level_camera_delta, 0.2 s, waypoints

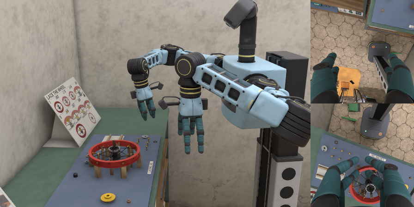R -40 471 1339, 17 98 5, 28 0 -96, 12, tips 19 -14 131, 19 14 131, -19 14 131, -19 -14 131. L 94 390 888, 0 100 0, -8 0 100, 112, tips 19 66 131, 19 -66 131, -19 -66 131, -19 66 131. Base. Camera 683, -1 30 95, 100 2 0

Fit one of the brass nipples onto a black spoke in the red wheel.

R500499500500500500499t500500500i500500500m500500500r500500500 L501500500500500500500 B500500500
